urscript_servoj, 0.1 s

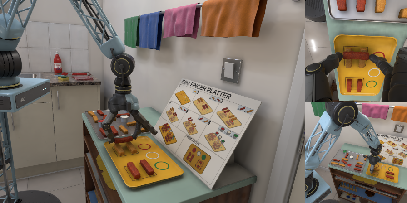R joints 33 33 18 116 -17 33 -26, 615 -183 916, 1 0 -100, 92 39 1, 73, tips 0 -49 176, 30 116 164, 0 47 178, -30 122 159. Torso joints 519. Camera 673 -961 1277, 6 96 -27, 100 -5 5
servoj([0.5754, 0.5746, 0.3117, 2.0294, -0.3041, 0.5676, -0.4549])
rq_move(132)
set_thumb([0.000, -0.049, 0.176])
set_index([0.030, 0.116, 0.164])
set_middle([0.000, 0.047, 0.178])
set_ring([-0.030, 0.122, 0.159])
set_torso([0.519])

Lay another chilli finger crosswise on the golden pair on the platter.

servoj([0.5700, 0.5838, 0.3055, 2.0310, -0.3095, 0.5549, -0.4499])
rq_move(131)
set_thumb([0.000, -0.051, 0.176])
set_index([0.030, 0.121, 0.160])
set_middle([0.000, 0.048, 0.178])
set_ring([-0.030, 0.124, 0.158])
